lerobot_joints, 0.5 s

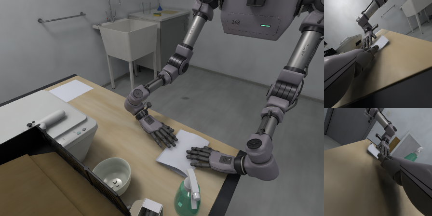R joints 24 9 62 65 -86 -92, 508 -177 714, 4 32 -95, 11 94 33, 27, tips 55 104 74, 30 143 97, 5 150 106, -20 145 97, -44 123 85. L joints 22 -2 63 54 -81 -89, 502 74 702, 2 -33 -94, -12 94 -33, 32, tips 56 -104 74, 31 -145 95, 5 -156 99, -20 -147 93, -44 -123 85. Torso joints 444. Base. Camera 966 171 1347, -64 -47 -61, -59 81 -1
{"right_j1.pos": 24.0, "right_j2.pos": 9.2, "right_j3.pos": 61.5, "right_j4.pos": 64.5, "right_j5.pos": -85.8, "right_j6.pos": -92.2, "right_grip.pos": 29, "right_thumb_x.pos": 55.5, "right_thumb_y.pos": 103.8, "right_thumb_z.pos": 74.1, "right_index_x.pos": 30.2, "right_index_y.pos": 142.8, "right_index_z.pos": 97.3, "right_middle_x.pos": 5.0, "right_middle_y.pos": 149.5, "right_middle_z.pos": 106.0, "right_ring_x.pos": -20.1, "right_ring_y.pos": 145.1, "right_ring_z.pos": 97.3, "right_little_x.pos": -44.5, "right_little_y.pos": 123.0, "right_little_z.pos": 84.6, "left_j1.pos": 22.1, "left_j2.pos": -2.3, "left_j3.pos": 63.0, "left_j4.pos": 54.5, "left_j5.pos": -81.2, "left_j6.pos": -88.7, "left_grip.pos": 33, "left_thumb_x.pos": 56.0, "left_thumb_y.pos": -103.8, "left_thumb_z.pos": 74.4, "left_index_x.pos": 30.5, "left_index_y.pos": -144.9, "left_index_z.pos": 95.0, "left_middle_x.pos": 5.0, "left_middle_y.pos": -156.2, "left_middle_z.pos": 98.6, "left_ring_x.pos": -20.4, "left_ring_y.pos": -147.2, "left_ring_z.pos": 93.0, "left_little_x.pos": -44.5, "left_little_y.pos": -122.9, "left_little_z.pos": 84.6, "t1.pos": 444.4, "forward.pos": 0.0, "left.pos": 0.0, "turn_left.pos": 0.0}

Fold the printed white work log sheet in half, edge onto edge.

{"right_j1.pos": 26.3, "right_j2.pos": 8.7, "right_j3.pos": 54.8, "right_j4.pos": 64.3, "right_j5.pos": -83.9, "right_j6.pos": -96.2, "right_grip.pos": 30, "right_thumb_x.pos": 55.3, "right_thumb_y.pos": 103.8, "right_thumb_z.pos": 74.2, "right_index_x.pos": 29.9, "right_index_y.pos": 142.7, "right_index_z.pos": 97.4, "right_middle_x.pos": 5.0, "right_middle_y.pos": 152.7, "right_middle_z.pos": 102.2, "right_ring_x.pos": -20.1, "right_ring_y.pos": 145.1, "right_ring_z.pos": 97.4, "right_little_x.pos": -44.3, "right_little_y.pos": 124.0, "right_little_z.pos": 83.9, "left_j1.pos": 21.8, "left_j2.pos": -2.8, "left_j3.pos": 63.9, "left_j4.pos": 52.5, "left_j5.pos": -81.5, "left_j6.pos": -87.7, "left_grip.pos": 16, "left_thumb_x.pos": 56.1, "left_thumb_y.pos": -103.8, "left_thumb_z.pos": 74.4, "left_index_x.pos": 29.5, "left_index_y.pos": -140.7, "left_index_z.pos": 99.5, "left_middle_x.pos": 5.0, "left_middle_y.pos": -148.0, "left_middle_z.pos": 107.9, "left_ring_x.pos": -20.3, "left_ring_y.pos": -144.4, "left_ring_z.pos": 97.5, "left_little_x.pos": -44.2, "left_little_y.pos": -123.9, "left_little_z.pos": 84.0, "t1.pos": 444.1, "forward.pos": 0.0, "left.pos": 0.0, "turn_left.pos": 0.0}
